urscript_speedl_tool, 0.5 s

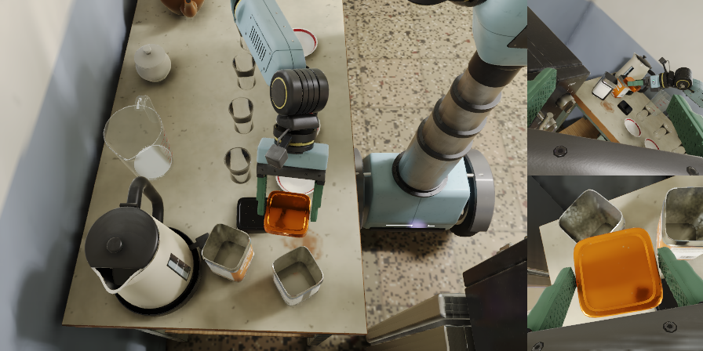R 16 660 252, -9 78 -63, -99 1 15, 81. L 582 478 285, -90 7 -44, -43 -40 81, 110. Camera 1711, -4 90 44, 100 4 0

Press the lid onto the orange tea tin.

speedl(in_tool([0.028, 0.153, 0.071, -0.30, 0.00, 0.36]), a=5) # right
rq_move(91) # right
speedl(in_tool([0.000, 0.000, 0.000, 0.00, 0.00, 0.00]), a=5) # left
rq_move(0) # left
